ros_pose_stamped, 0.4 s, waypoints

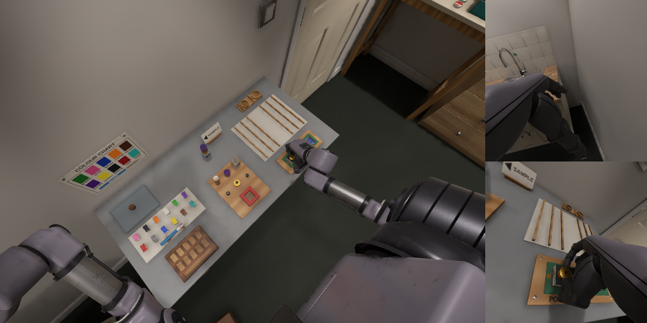R 298 -440 30, 0 1 -100, 91 -42 0, 9, tips 14 28 108, 22 62 110, 5 43 66, -12 41 58, -27 38 54. L 509 394 335, 40 14 -91, 12 -99 -10, 96, tips 15 12 123, 26 -105 124, 5 -106 125, -16 -106 122, -40 -102 103. Base. Camera 199 -39 887, 26 -26 -93, -71 -71 0
right_pose: {position: {x: 0.2976, y: -0.4397, z: 0.0301}, orientation: {x: -0.841, y: -0.540, z: -0.002, w: 0.002}}
right_gripper: {position: 0.0091}
right_thumb: {thumb_x: 0.0139, thumb_y: 0.0285, thumb_z: 0.1082}
right_index: {index_x: 0.0222, index_y: 0.0618, index_z: 0.1097}
right_middle: {middle_x: 0.0050, middle_y: 0.0432, middle_z: 0.0659}
right_ring: {ring_x: -0.0115, ring_y: 0.0406, ring_z: 0.0580}
right_little: {little_x: -0.0272, little_y: 0.0380, little_z: 0.0536}
left_pose: {position: {x: 0.5091, y: 0.3944, z: 0.3348}, orientation: {x: -0.975, y: -0.050, z: -0.207, w: 0.061}}
left_gripper: {position: 0.0960}
left_thumb: {thumb_x: 0.0150, thumb_y: 0.0120, thumb_z: 0.1231}
left_index: {index_x: 0.0259, index_y: -0.1054, index_z: 0.1244}
left_middle: {middle_x: 0.0050, middle_y: -0.1062, middle_z: 0.1253}
left_ring: {ring_x: -0.0161, ring_y: -0.1064, ring_z: 0.1217}
left_little: {little_x: -0.0397, little_y: -0.1020, little_z: 0.1032}
base: {forward: 0.0000, left: 0.0000, turn_left: 0.000}

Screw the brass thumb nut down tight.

right_pose: {position: {x: 0.2953, y: -0.4403, z: 0.0291}, orientation: {x: -0.978, y: -0.207, z: 0.001, w: -0.002}}
right_gripper: {position: 0.0000}
right_thumb: {thumb_x: 0.0174, thumb_y: 0.0452, thumb_z: 0.1014}
right_index: {index_x: 0.0213, index_y: 0.0463, index_z: 0.1009}
right_middle: {middle_x: 0.0050, middle_y: 0.0443, middle_z: 0.0629}
right_ring: {ring_x: -0.0115, ring_y: 0.0412, ring_z: 0.0565}
right_little: {little_x: -0.0274, little_y: 0.0395, little_z: 0.0509}
left_pose: {position: {x: 0.5093, y: 0.3940, z: 0.3348}, orientation: {x: -0.975, y: -0.050, z: -0.207, w: 0.061}}
base: {forward: 0.0001, left: -0.0001, turn_left: 0.000}
